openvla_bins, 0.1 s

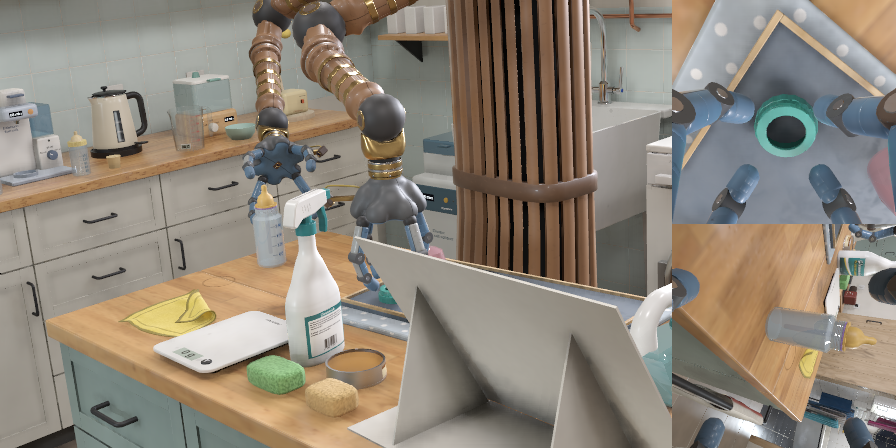R -122 -70 2303, 13 64 -76, -73 -46 -51, 169, tips 0 -95 179, 95 0 179, 0 94 179, -95 0 179. L 103 91 1799, 9 96 26, -58 -16 80, 70, tips 0 45 179, 45 0 179, 0 -45 179, -45 0 179. Camera 632, -9 -96 -26

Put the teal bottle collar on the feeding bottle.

128 128 128 128 128 128 221 128 128 128 128 128 128 128 128 128 128 128 128 128 129 129 128 128 128 92 128 128 128 128 128 128 128 128 128 128 128 128
